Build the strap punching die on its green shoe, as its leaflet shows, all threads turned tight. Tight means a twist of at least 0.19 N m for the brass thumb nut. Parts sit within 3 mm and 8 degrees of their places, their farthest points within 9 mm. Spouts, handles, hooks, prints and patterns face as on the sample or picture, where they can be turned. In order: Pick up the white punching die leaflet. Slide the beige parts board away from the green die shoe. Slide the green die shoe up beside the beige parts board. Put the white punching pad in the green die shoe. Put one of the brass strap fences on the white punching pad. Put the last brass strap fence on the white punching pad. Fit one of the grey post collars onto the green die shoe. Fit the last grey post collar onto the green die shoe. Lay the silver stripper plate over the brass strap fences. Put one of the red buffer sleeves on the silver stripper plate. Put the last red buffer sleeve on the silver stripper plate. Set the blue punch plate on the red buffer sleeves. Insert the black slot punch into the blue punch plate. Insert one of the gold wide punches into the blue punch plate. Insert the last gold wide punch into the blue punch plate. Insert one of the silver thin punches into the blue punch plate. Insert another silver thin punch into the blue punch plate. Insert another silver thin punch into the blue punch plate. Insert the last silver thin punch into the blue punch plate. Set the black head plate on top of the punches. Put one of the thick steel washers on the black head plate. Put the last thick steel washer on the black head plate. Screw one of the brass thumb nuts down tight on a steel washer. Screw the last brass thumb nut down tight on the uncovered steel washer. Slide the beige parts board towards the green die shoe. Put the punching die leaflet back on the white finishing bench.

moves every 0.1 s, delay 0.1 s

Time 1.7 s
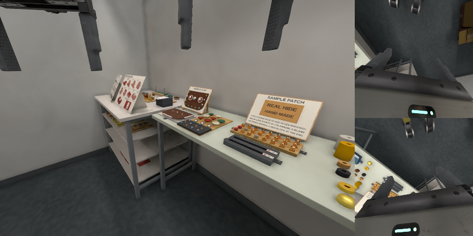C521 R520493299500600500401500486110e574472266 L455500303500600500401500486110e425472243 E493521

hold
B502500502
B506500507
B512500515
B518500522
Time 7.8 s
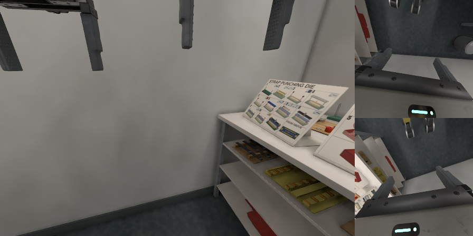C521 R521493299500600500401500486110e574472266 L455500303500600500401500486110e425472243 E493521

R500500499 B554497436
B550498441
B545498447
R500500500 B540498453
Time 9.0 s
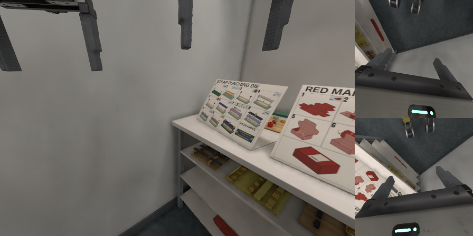C521 R520493299500600500401500486110e574472266 L455500303500600500401500486110e425472243 E493521

hold
hold
R500498500 L500498500
R500493500e500493500 L500493500e500493500
R500487500e501486500 L500487500e500486500
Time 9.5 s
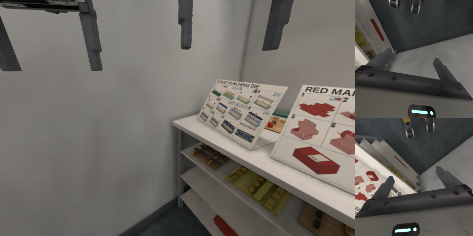C521 R520493299500600500401500486110e574472266 L455499303500600500401500486110e425472243 E493521

R500482500e501481500 L500482500e499481500
R500478500e499479500 L500478500e501479500
R500473500e496477498 L500473500e502478501
R500475500e498478499 L500475500e502479501
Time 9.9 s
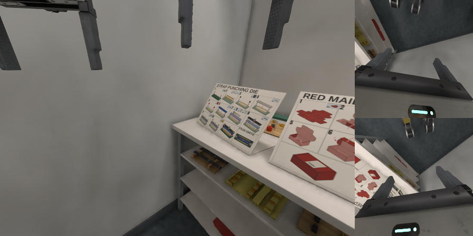C521 R520492299500600500401500486110e574472266 L455499303500600500401500486110e425472243 E493521

R500478500e500479500 L500479500e500479501
R500480500e501479501 L500480500e499479500
R500479500e501479500 L500479500e500479500
R500479500e500479500 L500479500e500479500
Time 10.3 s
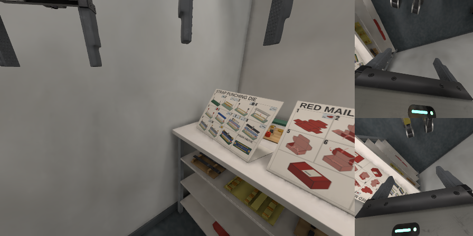C521 R520491299500600500401500486110e573472266 L455498303500600500401500486110e425472243 E493521

R500479500e500479499 L500479500e500479500
R500479500e500479499 L500479500e500479500
R500479500e500479500 L500479500e500479500
R500479500e500478499 L500478500e500479500
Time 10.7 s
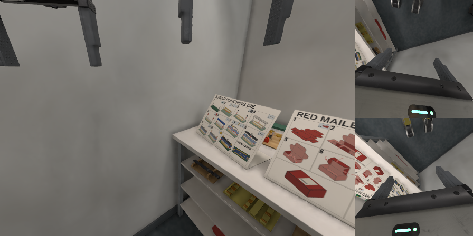C521 R520491299500600500401500486110e573472266 L455498303500600500401500486110e426471243 E493521

R500480500e501480501 L500480500e500479500
R500480500e500480500 L500480500e500479500
R500480500e500480500 L500480500e500480500
R500480500e500480500 L500480500e500480500
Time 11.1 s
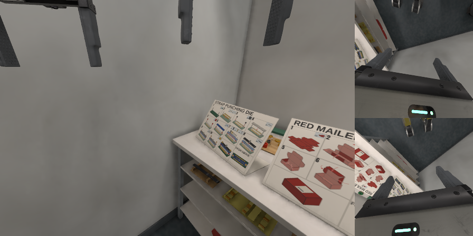C521 R520491299501600500401500486110e573472266 L455498303500600500401500486110e426471243 E493521

R500482500e502481502 L500483500e499480499
R500488500e504482502 L500488500e497481498
R500494500e503490501 L500494500e498489499
Re501497500
